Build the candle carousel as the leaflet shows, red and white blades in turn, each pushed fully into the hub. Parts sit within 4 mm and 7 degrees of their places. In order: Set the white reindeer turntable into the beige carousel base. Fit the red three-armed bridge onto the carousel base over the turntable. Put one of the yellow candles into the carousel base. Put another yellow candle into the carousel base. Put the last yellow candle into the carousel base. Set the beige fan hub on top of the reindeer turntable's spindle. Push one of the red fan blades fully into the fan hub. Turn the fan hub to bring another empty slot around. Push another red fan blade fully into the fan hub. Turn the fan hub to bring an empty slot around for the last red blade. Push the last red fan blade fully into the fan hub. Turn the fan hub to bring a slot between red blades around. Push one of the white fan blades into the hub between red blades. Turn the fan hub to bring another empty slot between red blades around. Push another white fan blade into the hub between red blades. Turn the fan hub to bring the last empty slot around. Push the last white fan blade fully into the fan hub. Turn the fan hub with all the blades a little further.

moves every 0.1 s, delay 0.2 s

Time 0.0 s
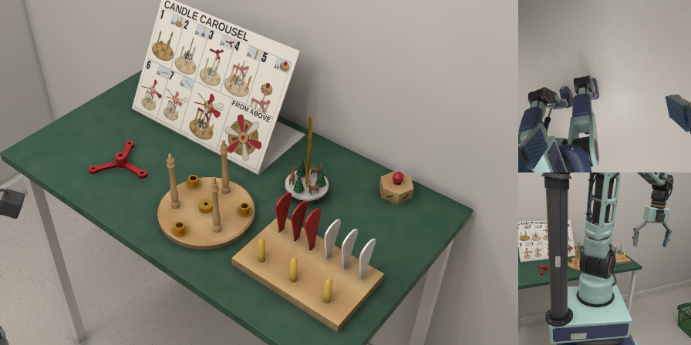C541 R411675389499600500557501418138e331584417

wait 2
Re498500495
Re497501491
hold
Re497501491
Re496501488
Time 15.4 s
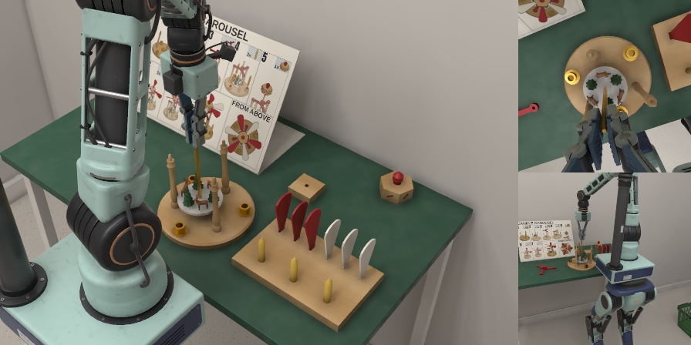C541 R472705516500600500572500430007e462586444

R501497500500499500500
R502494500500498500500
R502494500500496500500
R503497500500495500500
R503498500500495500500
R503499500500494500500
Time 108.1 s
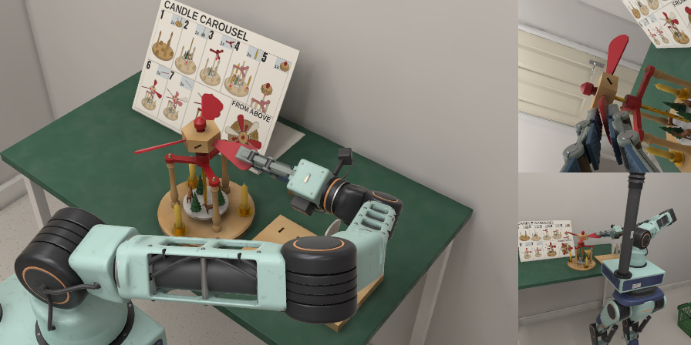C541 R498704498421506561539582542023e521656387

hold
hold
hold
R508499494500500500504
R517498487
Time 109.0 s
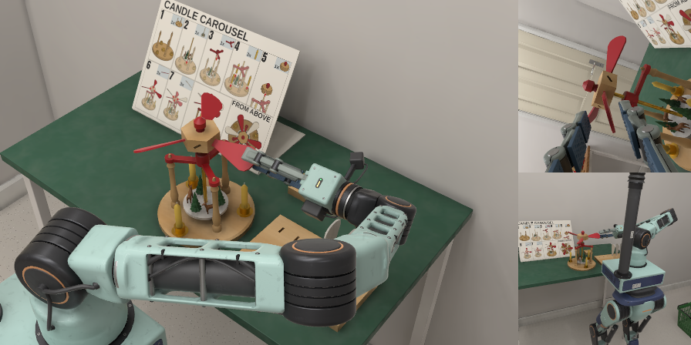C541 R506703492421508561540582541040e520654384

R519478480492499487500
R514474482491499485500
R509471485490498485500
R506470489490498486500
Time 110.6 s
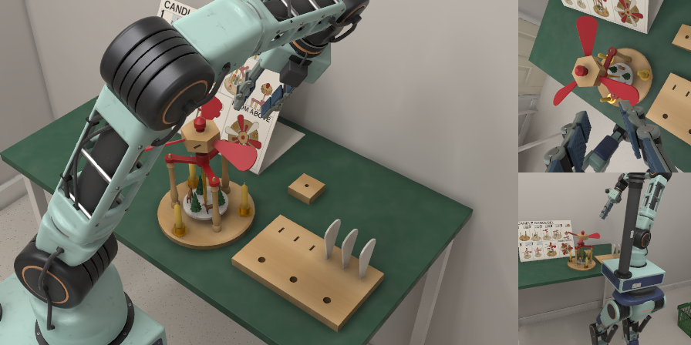C541 R498668496463589526593537508040e471591409

R467525530490499485500
R469526527491499485500
R473525523492499486500
R479524519493499488500
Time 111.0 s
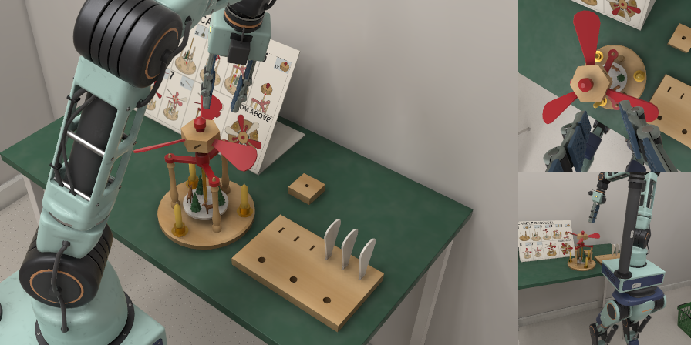C541 R482680510486599509599514506040e467590422

R486523513495499491500
R492521507498500495500
R497520502e508505508
R499519501500500500500
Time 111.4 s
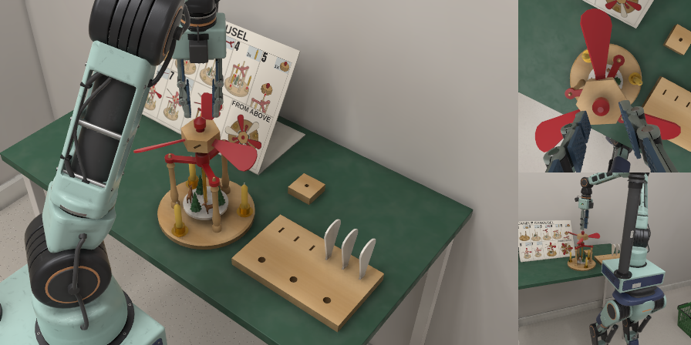C541 R475690517500600500600500506040e469592433

R500513500
hold
hold
hold
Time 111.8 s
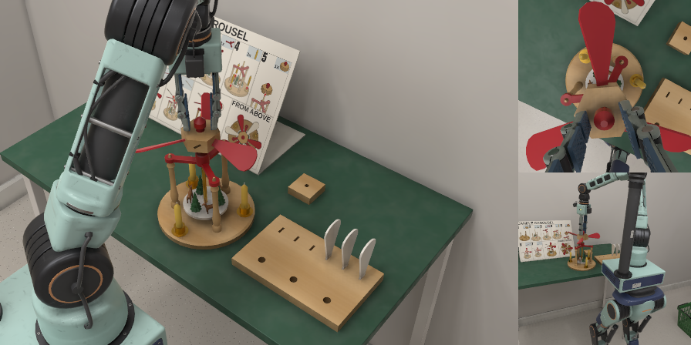C541 R475695517500600500600500506040e471594435

hold
hold
R500500500500500500478
hold
hold
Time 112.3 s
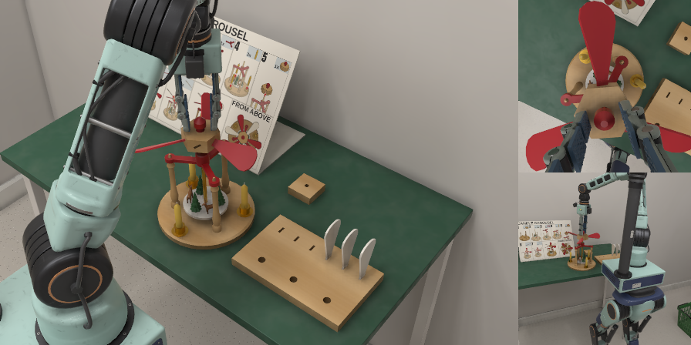C541 R475695517500600500600500506040e471594435

hold
hold
hold
R500499500500504500500
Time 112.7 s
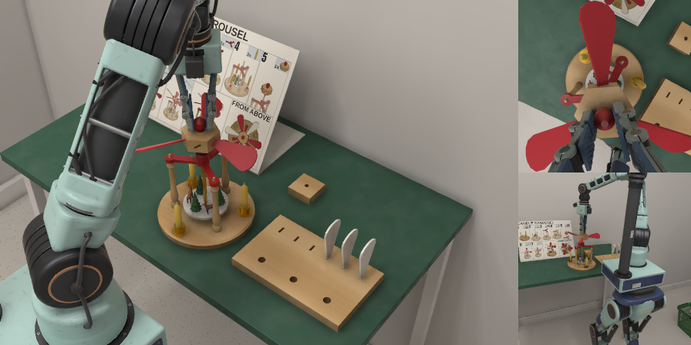C541 R475695517500600500600500506023e471594435

R500498500500512500500
R500498500500524500500
R500499500500538500500
R500499500500547500500
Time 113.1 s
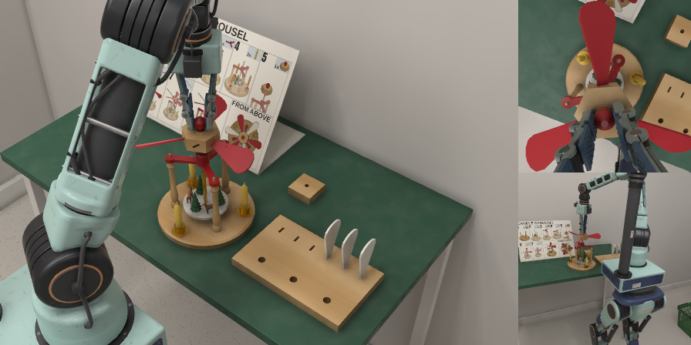C541 R475695517500600500599500487023e469593435

R500499500500550500500
R500500500501542500500
R500501500501530500500
R500501500500517500500
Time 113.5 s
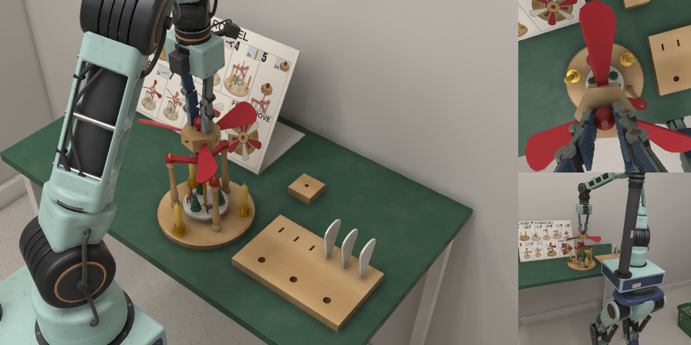C541 R475695517500600500564500423023e463591436

hold
R500500500500501500500
hold
hold
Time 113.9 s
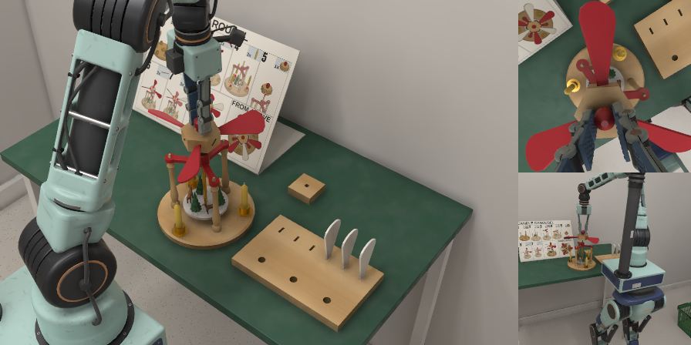C541 R475695517500600500555500417023e462591436

hold
R500500500500500500511
hold
hold
hold
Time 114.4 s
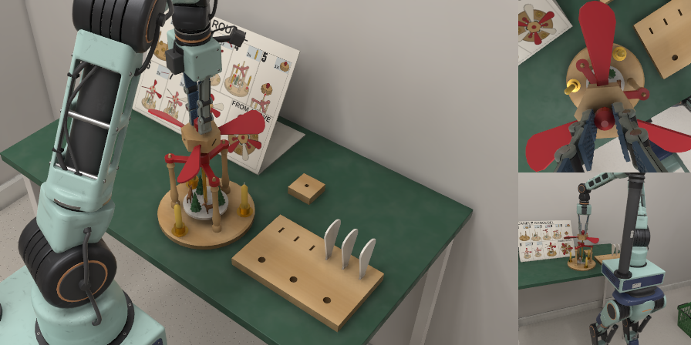C541 R475695517500600500555500417033e462591436

hold
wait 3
R500490500e501500496
R501479499
R506475496
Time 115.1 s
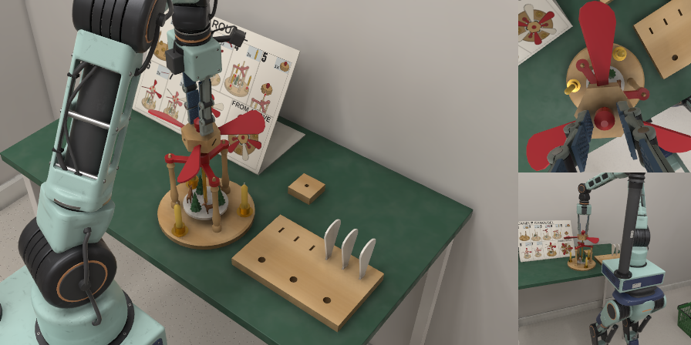C541 R475694517500600500555500417034e463591436

R512475493
R525476486500498500500
R537479478499496500500
R544488474499494500500
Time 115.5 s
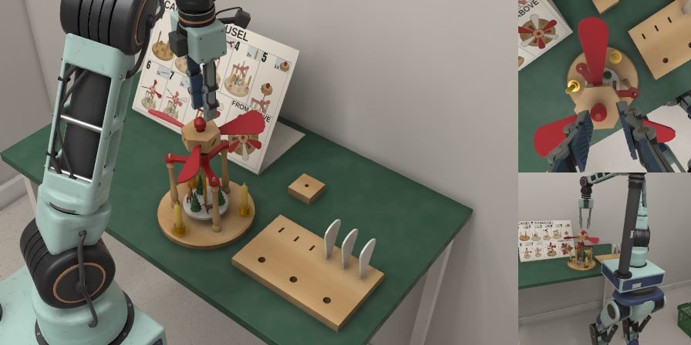C541 R481683513500600500556500417034e459589431

R547500474500493500500
R546512475500494500500
R543521475499495500500
R542527477499495499500
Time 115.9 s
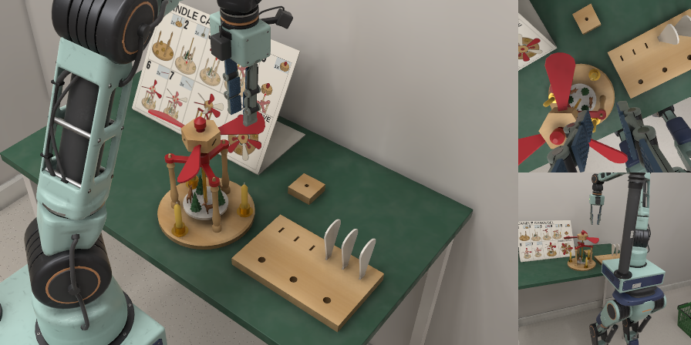C541 R501682502500600501564501423034e462589426

R541530477500495499500e524508495
R539531478500495499500
R540532478500494499500
R538532479500494499500
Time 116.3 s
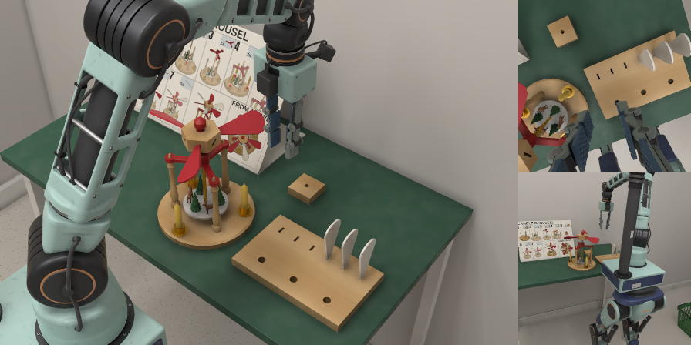C541 R519695491500600500570500428034e472592424

R538534479500495499500
R532538482500495499500
R523540487500495500500
R513535493
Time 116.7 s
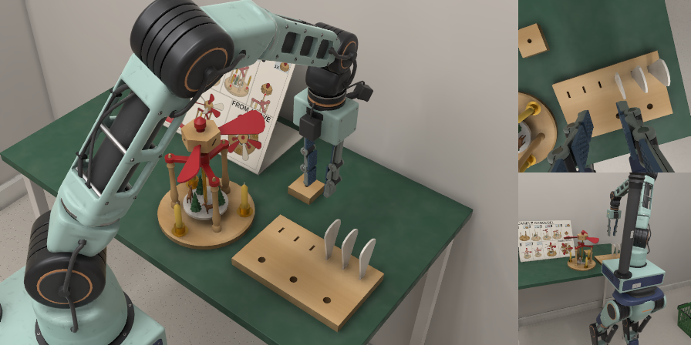C541 R535712482499600500576501435034e484599423

R506526497500499499500
R501514499
hold
hold
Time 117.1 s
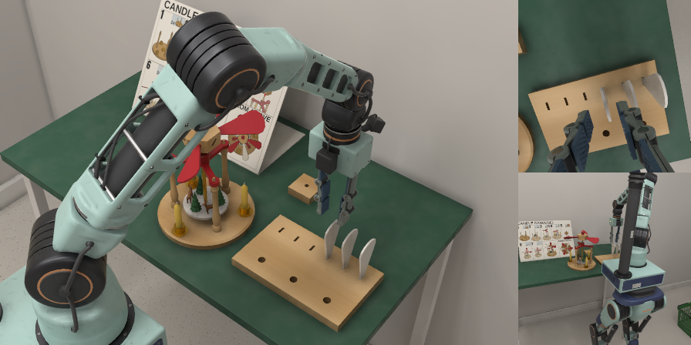C541 R538722480500600500577500437034e491603424

hold
hold
hold
R500511501500500500486e507505500
R500521501
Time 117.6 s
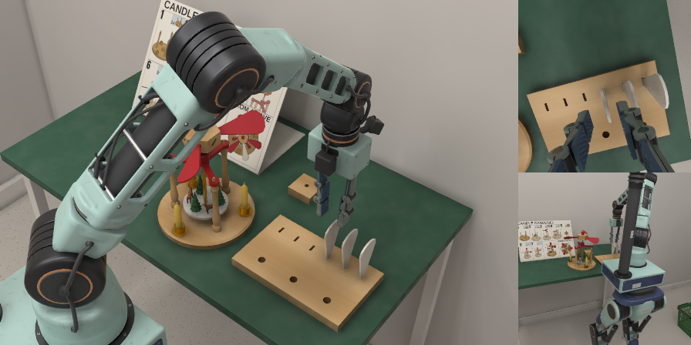C541 R538722480500600500577500437034e490603424

R500525501
R499523500
R500514499
R500504500
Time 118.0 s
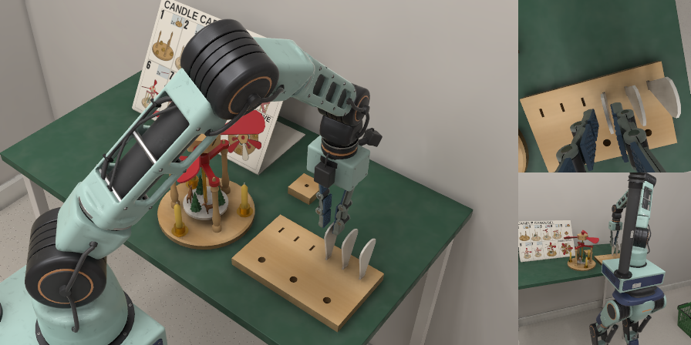C541 R538732480500600500577500437020e495607426

hold
hold
R500500500500500500480
hold
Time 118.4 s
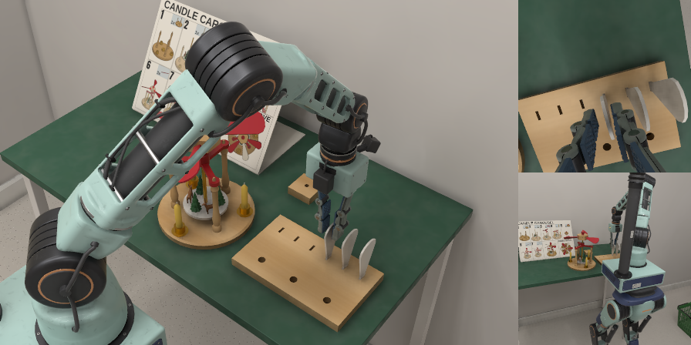C541 R538733480500600500577500437020e495607426

hold
hold
hold
hold
